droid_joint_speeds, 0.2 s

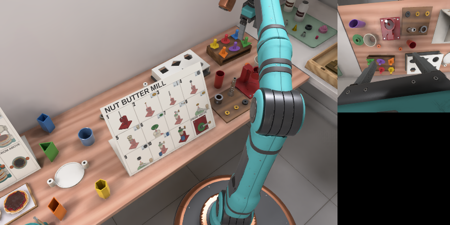R joints 52 1 86 0 93 -52, 433 -470 284, 0 0 -100, 0 100 0, 99. Base. Camera -11 463 1006, 42 -43 -80, -72 -70 0

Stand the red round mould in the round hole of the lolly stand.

[-0.05, -0.21, 0.45, 0.18, -0.40, 0.31, 0.46, 0.000, 0.000, 0.00]
